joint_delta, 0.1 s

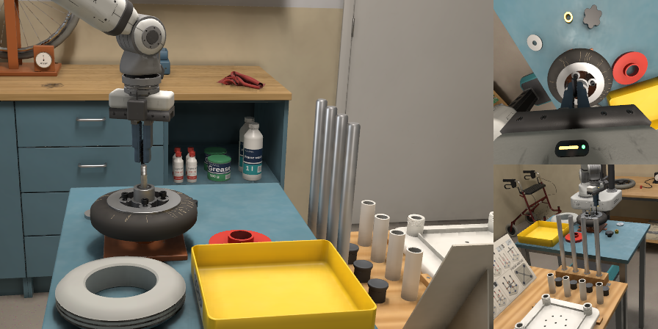R joints -29 28 94 0 58 135, 546 271 168, 0 0 -100, 96 -28 0, 5. Torso joints 489. Base. Camera 511 -932 534, 18 94 -30, 98 -18 4

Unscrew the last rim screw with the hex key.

R500503500501498497495
